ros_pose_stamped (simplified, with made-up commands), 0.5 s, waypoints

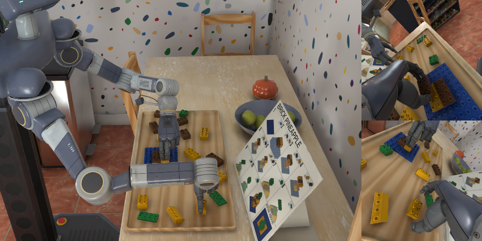R 567 -259 790, 0 0 -100, 9 100 0, 79, tips 15 0 124, 24 93 126, 6 94 125, -10 40 66, -21 39 60. L 445 -24 805, 0 0 -100, -2 100 0, 41, tips 15 -18 124, 24 -73 125, 7 -74 125, -10 -42 56, -22 -41 51. Base. Camera 512 -1270 1734, 0 84 -54, 100 -1 -2
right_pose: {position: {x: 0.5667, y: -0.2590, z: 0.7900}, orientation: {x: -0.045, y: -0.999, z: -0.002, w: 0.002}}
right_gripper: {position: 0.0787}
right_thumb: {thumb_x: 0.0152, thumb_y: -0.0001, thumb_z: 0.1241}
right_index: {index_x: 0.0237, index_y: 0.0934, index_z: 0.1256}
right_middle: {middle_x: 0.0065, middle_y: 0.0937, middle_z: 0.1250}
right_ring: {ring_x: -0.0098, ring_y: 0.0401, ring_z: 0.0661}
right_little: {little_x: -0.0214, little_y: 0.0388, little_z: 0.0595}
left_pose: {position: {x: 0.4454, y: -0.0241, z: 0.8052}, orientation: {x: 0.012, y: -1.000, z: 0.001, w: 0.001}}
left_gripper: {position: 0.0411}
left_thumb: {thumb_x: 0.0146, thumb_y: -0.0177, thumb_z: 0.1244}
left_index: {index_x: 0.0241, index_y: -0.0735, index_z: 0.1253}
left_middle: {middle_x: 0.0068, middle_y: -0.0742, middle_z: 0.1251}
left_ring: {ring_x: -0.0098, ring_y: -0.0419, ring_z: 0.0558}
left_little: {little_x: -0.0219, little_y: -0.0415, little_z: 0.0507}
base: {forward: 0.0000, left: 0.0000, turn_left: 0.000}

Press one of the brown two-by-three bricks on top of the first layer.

right_pose: {position: {x: 0.5667, y: -0.2580, z: 0.7901}, orientation: {x: -0.045, y: -0.999, z: -0.002, w: 0.002}}
right_gripper: {position: 0.0689}
right_thumb: {thumb_x: 0.0152, thumb_y: 0.0059, thumb_z: 0.1241}
right_index: {index_x: 0.0237, index_y: 0.0894, index_z: 0.1246}
right_middle: {middle_x: 0.0065, middle_y: 0.0887, middle_z: 0.1250}
right_ring: {ring_x: -0.0098, ring_y: 0.0403, ring_z: 0.0653}
right_little: {little_x: -0.0212, little_y: 0.0387, little_z: 0.0595}
left_pose: {position: {x: 0.4450, y: -0.0244, z: 0.7986}, orientation: {x: 0.026, y: -1.000, z: 0.002, w: 0.003}}
left_gripper: {position: 0.0262}
left_thumb: {thumb_x: 0.0186, thumb_y: -0.0581, thumb_z: 0.1101}
left_index: {index_x: 0.0215, index_y: -0.0513, index_z: 0.1192}
left_middle: {middle_x: 0.0058, middle_y: -0.0541, middle_z: 0.1181}
left_ring: {ring_x: -0.0099, ring_y: -0.0418, ring_z: 0.0563}
left_little: {little_x: -0.0215, little_y: -0.0415, little_z: 0.0506}
